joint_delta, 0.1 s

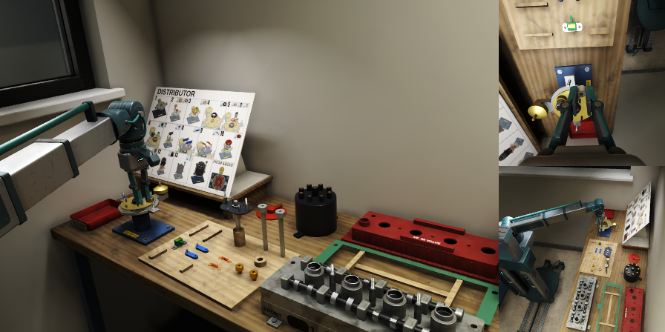R joints 68 96 137 137 0 -96 -66, 319 -678 139, 0 0 -100, 4 100 0, 13. Torso joints 654. Base. Camera -609 -66 587, 62 -71 -34, -77 -63 -8

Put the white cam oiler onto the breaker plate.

R476500510510502500502494
